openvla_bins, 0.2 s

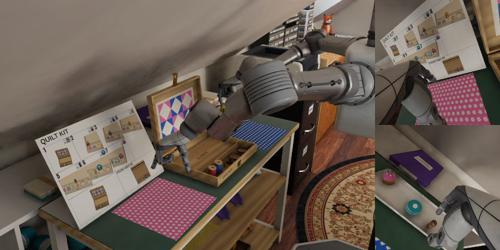R 203 -114 1887, 0 92 39, -87 -20 46, 29, tips 13 19 134, 17 82 135, 7 47 80, -11 44 71. L -56 140 1230, 0 92 40, 99 6 -14, 73, tips 9 10 133, 17 -111 135, 7 -47 81, -11 -43 72. Base. Camera 738, 0 -92 -40

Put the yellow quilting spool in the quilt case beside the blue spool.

125 114 163 129 134 131 72 128 128 128 128 128 128 128 128 128 128 128 128 128 128 128 128 128 128 179 128 128 128 128 128 128 128 128 128 128 128 128 128 128 128
